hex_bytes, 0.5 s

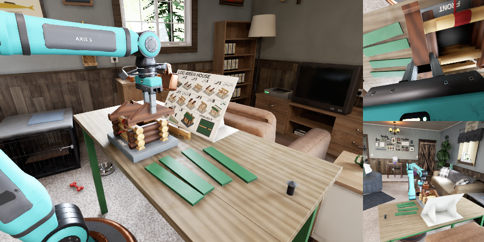R -120 224 693, 1 100 -1, -63 1 77, 28. Camera 405, -1 37 93, 100 2 0

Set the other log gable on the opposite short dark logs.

8018E5887800800800CD3
